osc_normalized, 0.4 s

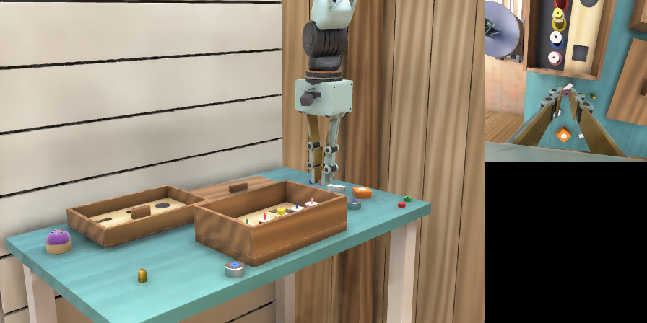R 252 -755 107, 0 -2 -100, 66 -75 2, 19. Base. Camera 442 604 484, 1 -97 -24, -100 0 -2

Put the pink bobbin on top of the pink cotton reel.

[0.165, 0.444, 0.088, 0.000, 0.000, 0.000, 0.82, 0.000, 0.000, 0.000]
